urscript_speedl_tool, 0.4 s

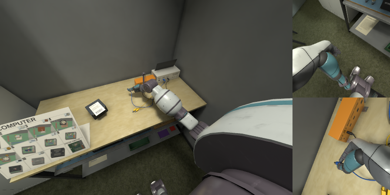R -139 622 628, -93 36 9, 33 71 62, 0, tips 24 44 152, 24 70 154, 9 55 80. L -233 845 -151, 47 88 7, 88 -47 6, 119, tips 21 14 152, 30 -130 154, 6 -130 154. Base. Head -31 49. Camera 1496, 0 76 66, 100 0 0

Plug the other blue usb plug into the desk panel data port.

speedl(in_tool([0.009, 0.044, -0.081, 0.11, 0.27, 0.61]), a=5) # right
rq_move(255) # right
set_thumb([0.000, 0.000, 0.000]) # right
set_index([0.000, 0.000, 0.000]) # right
set_middle([0.000, 0.000, 0.000]) # right
speedl(in_tool([0.000, 0.000, 0.000, 0.00, 0.00, 0.00]), a=5) # left
rq_move(0) # left
set_thumb([0.000, 0.000, 0.000]) # left
set_index([0.000, 0.000, 0.000]) # left
set_middle([0.000, 0.000, 0.000]) # left
set_base([0.000, 0.000, 0.000])
set_head([0.00, 0.00])
